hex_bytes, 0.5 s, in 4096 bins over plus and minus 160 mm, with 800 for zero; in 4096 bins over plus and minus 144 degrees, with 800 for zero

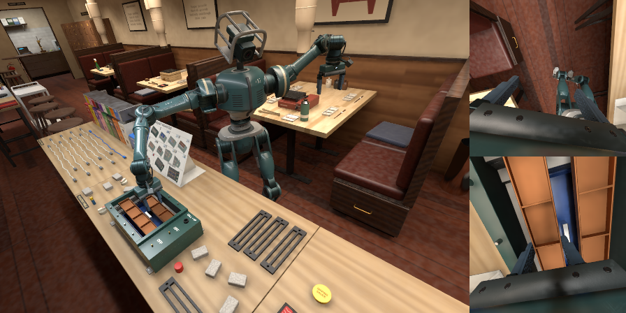R -443 728 785, 1 100 -1, -70 0 -72, 51. L 433 382 1140, 0 100 0, -95 0 -32, 110. Base. Camera 814, -5 54 84, 100 9 0

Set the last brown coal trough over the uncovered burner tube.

7ED81181E8008008009C9800800800800800800000800800800
